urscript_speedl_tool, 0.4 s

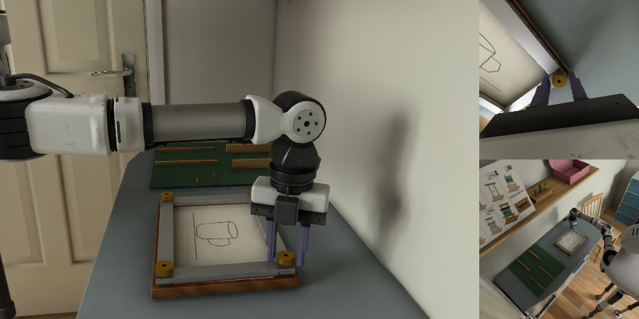R 83 350 537, 0 100 1, 96 0 -27, 36. Base. Camera 402, 1 34 94, 100 -2 0

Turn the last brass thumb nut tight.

speedl(in_tool([-0.002, 0.000, -0.001, -0.01, 0.00, -2.16]), a=5)
rq_move(216)
set_base([0.000, 0.000, 0.000])
